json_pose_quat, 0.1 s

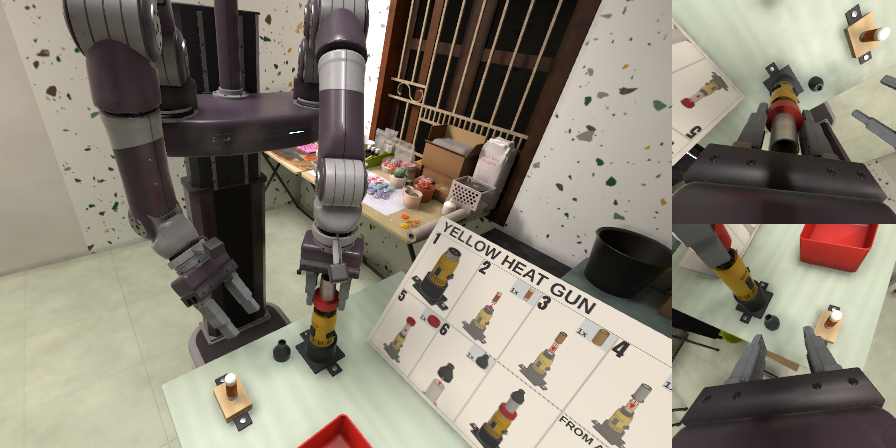R 411 -190 898, 58 36 -73, 53 -85 0, 54. L 489 -62 948, -1 0 -100, -69 -72 0, 45. Base. Camera 817 -342 1363, -65 55 -52, 60 80 10
{"right": {"position": [0.411, -0.190, 0.898], "rotation": [0.102, -0.895, -0.256, -0.352], "gripper": 0.054}, "left": {"position": [0.489, -0.062, 0.948], "rotation": [0.000, -0.929, 0.371, 0.006], "gripper": 0.045}, "base": [0.000, 0.000, 0.000]}

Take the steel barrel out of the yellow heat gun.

{"right": {"position": [0.412, -0.190, 0.898]}, "left": {"position": [0.488, -0.062, 0.966], "rotation": [0.000, -0.928, 0.371, 0.006], "gripper": 0.035}}
